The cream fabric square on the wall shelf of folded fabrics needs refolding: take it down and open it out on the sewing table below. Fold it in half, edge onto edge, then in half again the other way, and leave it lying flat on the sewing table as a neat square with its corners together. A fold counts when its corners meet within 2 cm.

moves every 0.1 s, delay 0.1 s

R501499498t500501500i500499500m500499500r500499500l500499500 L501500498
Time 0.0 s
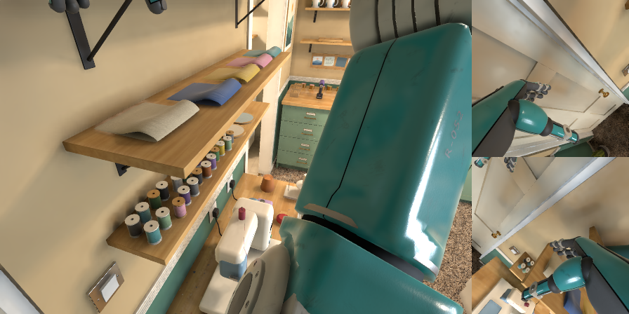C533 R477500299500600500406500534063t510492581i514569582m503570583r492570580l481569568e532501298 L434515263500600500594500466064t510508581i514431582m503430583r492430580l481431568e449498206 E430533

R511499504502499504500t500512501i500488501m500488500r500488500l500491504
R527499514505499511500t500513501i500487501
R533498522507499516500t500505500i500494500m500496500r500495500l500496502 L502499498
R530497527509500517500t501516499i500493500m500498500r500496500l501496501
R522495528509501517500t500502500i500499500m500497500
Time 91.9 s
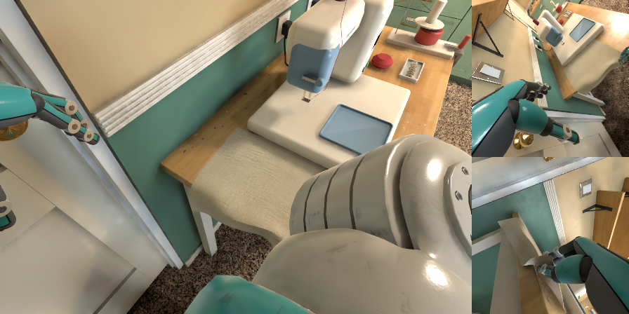C552 R521619288476570567456430557000t509524583i514533583m501532585r492528580l482530572e562563245 L464537277500600500466500406064t510508581i514431582m503430583r492430580l481431568e428531228 E445552

R501492502489514507500
R501492502489514506500
R502493502489514506500e492493481
R503493503490514506500
R503493504490514506500
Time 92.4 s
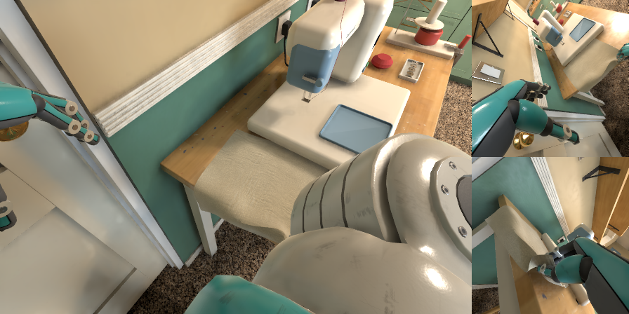C552 R522616289484580557482441578000t510524583i514533583m501532585r492528580l482530572e560559237 L464538277500600500466500406064t510508581i514431582m503430583r492430580l481431568e427531228 E445552

R503493505489514507500
R504493506489514507500
R505493507489514506500
R506494508489514506500
R506495508490514507500
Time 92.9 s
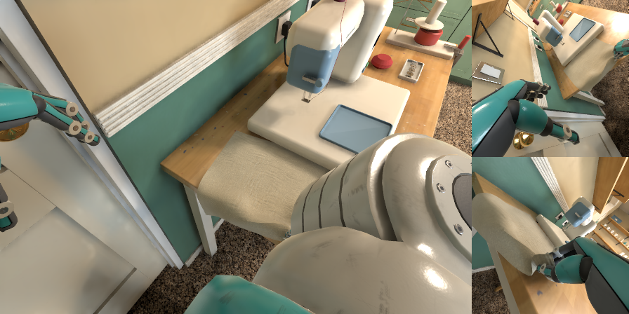C552 R524613292487589544510457590000t510524583i514533583m501532585r492528580l482530572e553557228 L464538277500600500466500406064t510508581i514431582m503430583r492430580l481431568e428531228 E445552

R506496508490514507500
R507497508489514507500
R507497509489514507500
R507498509489514506500
R507499509489514506500e511508520
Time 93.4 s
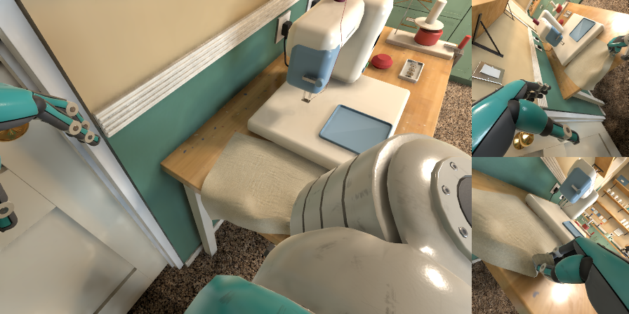C552 R527611297485594530537477590000t511524583i514533583m501532585r492528580l482530572e555559231 L464538277500600500466500406064t510508581i514431582m503430583r492430580l481431568e428531228 E445552

R506500509488514507500
R507500509489514507500
R507500510489514507500e508508521
R508499511489514507500e509507524
R508499512489514507500e506507523
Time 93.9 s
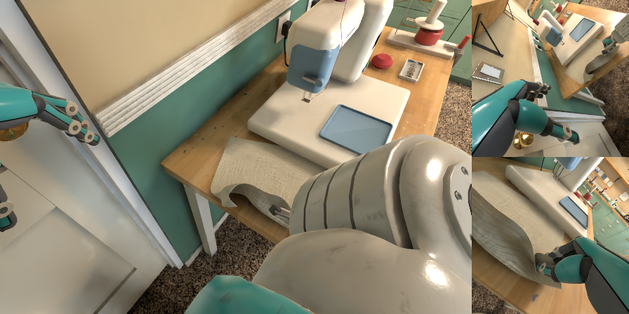C552 R530611302479597514560501580000t511525583i514533583m501532584r492528580l482530572e559563241 L464538277500600500466500406064t510508581i514431582m503430583r492430580l481431568e428531228 E445552

R509500512489514506500
R509500512489514506500
R510500513489514506500
R510500514489514507500
R511501514489514507500e496511520
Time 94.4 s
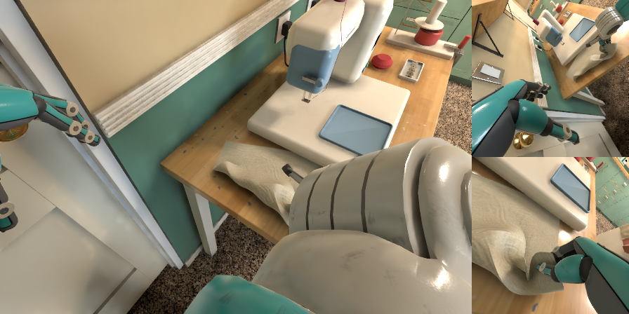C552 R535611309469595501577524560000t512525583i514534583m501532584r492528580l482530572e561567252 L464538277500600500466500406064t510508581i514431582m503430583r492430580l481431568e427531228 E445552

R511502515490514506500
R512504517490514506500
R514508519489514507500
R515513521489514507500
R515516521491512505500
